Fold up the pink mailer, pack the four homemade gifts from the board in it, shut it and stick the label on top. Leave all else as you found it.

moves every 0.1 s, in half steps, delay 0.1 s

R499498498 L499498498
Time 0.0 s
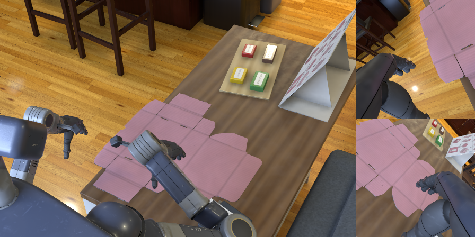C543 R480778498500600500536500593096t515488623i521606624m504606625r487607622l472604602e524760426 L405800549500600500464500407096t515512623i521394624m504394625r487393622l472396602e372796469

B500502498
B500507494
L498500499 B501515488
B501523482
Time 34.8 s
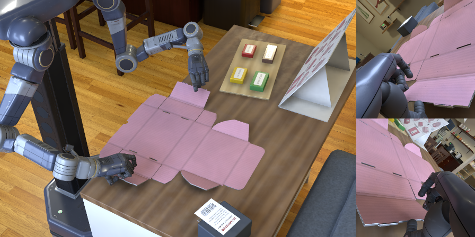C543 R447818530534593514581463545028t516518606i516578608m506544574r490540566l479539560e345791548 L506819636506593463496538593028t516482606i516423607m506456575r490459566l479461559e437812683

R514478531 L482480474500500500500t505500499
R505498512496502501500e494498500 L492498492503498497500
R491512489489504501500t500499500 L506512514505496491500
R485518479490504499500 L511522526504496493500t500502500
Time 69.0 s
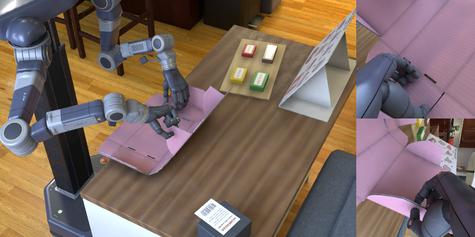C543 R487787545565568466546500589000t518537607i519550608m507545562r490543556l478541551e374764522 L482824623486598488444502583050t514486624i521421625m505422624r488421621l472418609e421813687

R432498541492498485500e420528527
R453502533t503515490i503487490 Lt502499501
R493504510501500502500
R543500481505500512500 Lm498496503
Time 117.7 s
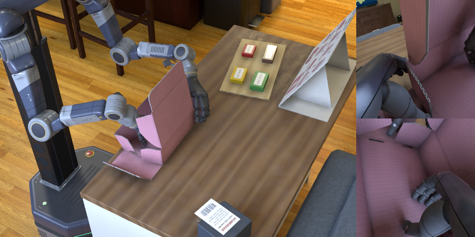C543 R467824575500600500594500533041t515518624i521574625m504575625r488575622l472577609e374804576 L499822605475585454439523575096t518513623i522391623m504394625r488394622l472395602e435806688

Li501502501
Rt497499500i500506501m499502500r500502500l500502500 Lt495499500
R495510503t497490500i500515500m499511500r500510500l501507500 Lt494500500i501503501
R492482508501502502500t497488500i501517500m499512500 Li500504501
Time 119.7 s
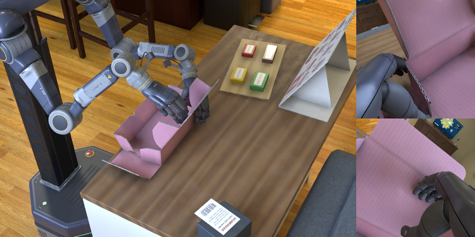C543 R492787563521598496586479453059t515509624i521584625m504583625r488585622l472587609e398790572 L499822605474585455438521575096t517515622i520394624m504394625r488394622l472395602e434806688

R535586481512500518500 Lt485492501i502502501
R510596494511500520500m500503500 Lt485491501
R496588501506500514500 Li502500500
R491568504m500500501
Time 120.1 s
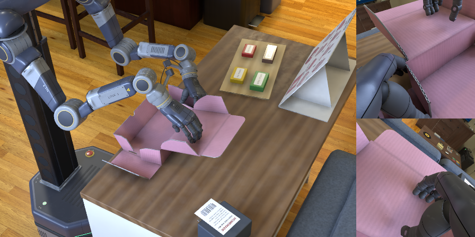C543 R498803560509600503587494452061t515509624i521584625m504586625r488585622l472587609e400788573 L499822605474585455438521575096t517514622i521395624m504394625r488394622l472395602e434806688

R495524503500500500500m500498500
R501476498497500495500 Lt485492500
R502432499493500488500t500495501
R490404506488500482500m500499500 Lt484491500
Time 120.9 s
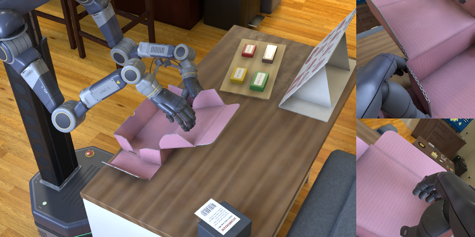C543 R490789564521598499587481455061t515509625i521584625m504584625r488585622l472587609e394793572 L499822605474585455438521575096t516513623i522394624m504394625r488394622l472395602e434806688

R410500546505488495500 Lt483490500
R410502546507488498500
R435502534504492499500 Lt482490500
R473502515502496501500
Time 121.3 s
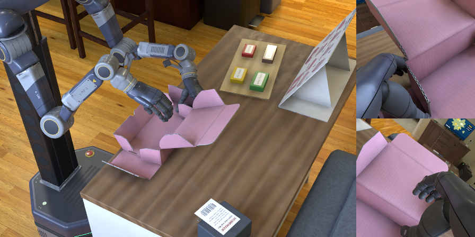C543 R473788573524597503589479460060t515509625i521584625m504584625r488585622l472587609e384801577 L498822605474585455438521575096t516513623i521394624m504394625r488394622l472395602e434806688

R495502503
hold
Li501501501
hold
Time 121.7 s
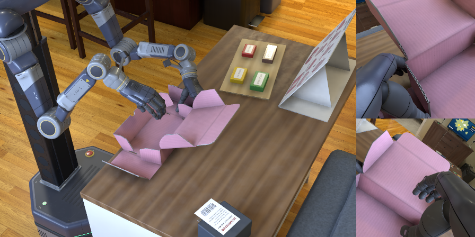C543 R469788575524597505590479462060t515509625i521584625m504584625r488585622l472587609e382802578 L498822605473585455438521575096t516513623i521394624m504394625r488394622l472395602e434806688

Lt482490500
Li501502501
R498500501 L488530499
Lt482489500
R500500500
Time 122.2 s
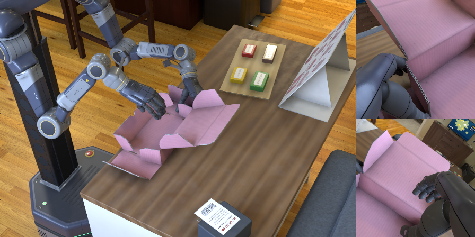C543 R469788575524597505590479462060t515509625i521584625m504584625r488585622l472587609e382802578 L499822605474585455437521575096t516513623i521394624m504394625r488394622l472395602e434806688

hold
Ri500501500 Lt482489500i501502501
Rt518510501i501512499m500505501r500501500 Lt482488500
Rt545533492i502529494m500524501r499512500l499504499
Rt554556475i504545482m500548492r498531496l495515494
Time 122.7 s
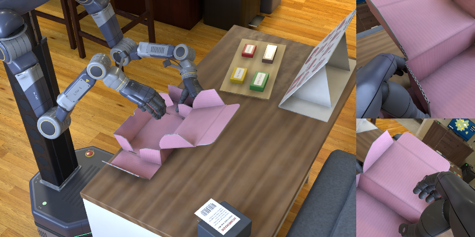C543 R469788575524597505590479462061t526514626i522592625m504588626r487585622l472587609e382802578 L498822605474585455437521575096t516513623i521394624m504394625r488394622l472395602e434806688

Rt534570459i504542477m500553483r496547485l491525487
Rt498565457i503528480m500537482r496540482l490529480
Rt485541472m500517488l493519484 Lt483488501
Rt485518489i501506494m500510490r499510491
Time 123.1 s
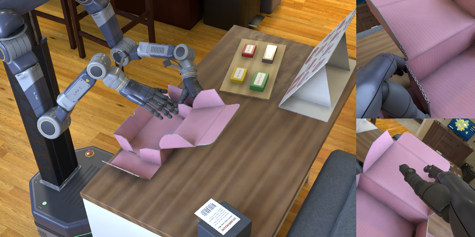C543 R469788575524597505590479462030t565598577i526641600m504646609r483637606l462619590e382802578 L498822605473585455437520575096t516513623i521394624m504394625r488394622l472395602e434806688

Rt491505499m500507493r499508492l499503496 Lt484488501
R491506495498494499500t495503499l499503497 Li502503501
R455524475495472496500t497502499 Lt483488501
R421542457492452492500r500501499 Lt483488501
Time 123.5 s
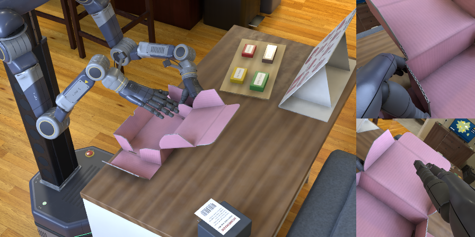C543 R467789574524597505592479467030t556603575i527644597m504653602r482645598l460623586e381803578 L499822605474585455438521575096t516513623i521395624m504394625r488394622l472395602e434806688

R404546448491444489500 Lt483488501
R406546449491444489500t499500500 Lt484489501i501500500
R412548451491442489500
R420550453491442489500
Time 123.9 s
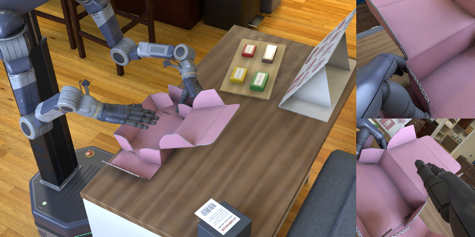C543 R447799563530595509595470508029t555604574i527644597m504653602r482645598l460623585e363810585 L498822605474585455438521575096t516512623i522396625m504394625r488394622l472395602e434806688

R433550456493442490500 Li500499500
R451550459494440492500 Lt484489500
R469552462495438495500
R479546469499444496500 Lt483489499
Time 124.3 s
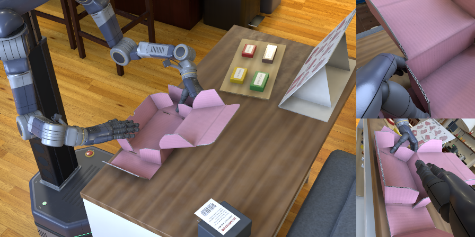C543 R433812553531593519575463555029t555604574i527644597m504653602r482645598l460623585e360808579 L498822605474585455438521575096t516513623i521393624m504394625r488394622l472395602e434806688

R490526483501468498500 Lt483488500i501502501
R499508496500490500500 Lt482488500
Lt484488501i501503501
Lt484488501
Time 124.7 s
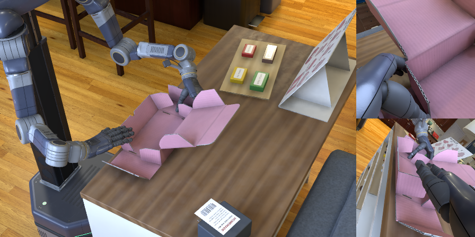C543 R432815551530592524565462565029t555604574i527644597m504653602r482645598l460623585e361806575 L498822605474585455437521575096t516513623i521394624m504394625r488394622l472395602e434806688

R502502501 Lt483487501
R502516499 Lt481487500
R507526496 Lt482488500
R516522496 Lt483488500
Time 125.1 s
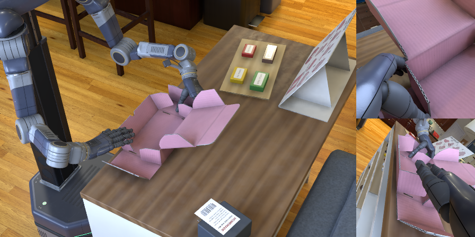C543 R432817550529593524566462565029t555604574i527644597m504653602r482645598l460623585e361806575 L498822605473585455438520575096t516513623i521396624m504394625r488394622l472395602e434806688

R523514498 Li501500499
R528508497 Lt484488501i501500500
R530506498 Li501500500
R529510500 Lt486488501i501502501
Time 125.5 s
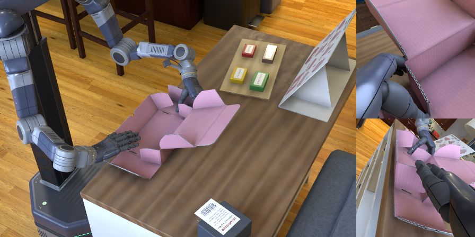C543 R438821549529593524566463565029t555604574i527644597m504653602r482645598l460623585e363805573 L498822605473585455438520576096t516512623i521395624m504394625r488394622l472395602e434806687

R529512502 Li501504501
R527512499498500499500 Li501505501
R523512498t499500500 Li501505501
R513508499 Li500505502
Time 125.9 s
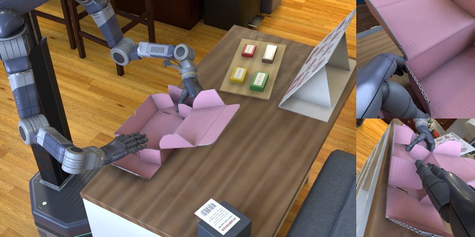C543 R444823549529593523566463566029t555604574i527644597m504653602r482645598l460623585e366804571 L498822605473585455438520576096t516513623i521399625m504394625r488394622l472395602e435806687

R504504501t500500501 Li500506502
Rt501500500 Lt485488501i500505501
hold
Lt486488501
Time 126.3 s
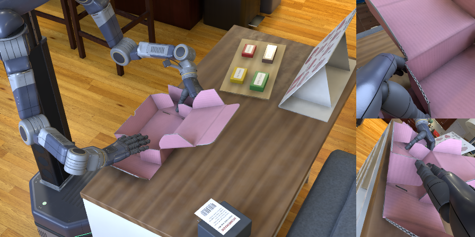C543 R445824549529593523566463566029t555604574i527644597m504653602r482645598l460623585e366804572 L498822605474585455438521575096t516513623i521403626m504394625r488394622l472395602e434806688

Li500504501
R497488497502496501500 Li500505501
R493472496501492502500 Lt487488501
R477472500501490502500e495492482 Li500504501
R457486511503490503500 Li500504501
